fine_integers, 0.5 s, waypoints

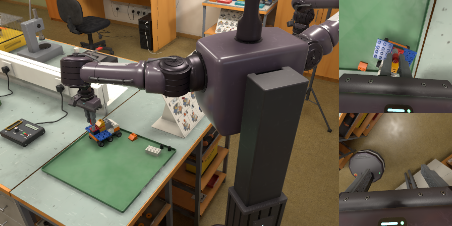R 389 -474 302, 0 0 -100, 0 -100 0, 110. L 483 473 139, 1 0 -100, 76 64 1, 14. Base. Camera -724 498 970, 78 -25 -57, -32 -95 -3
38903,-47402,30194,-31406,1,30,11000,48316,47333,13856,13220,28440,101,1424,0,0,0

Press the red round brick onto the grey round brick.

38913,-47430,30179,-31407,3,47,11000,48302,47193,12864,13226,28444,98,25,-5,9,1
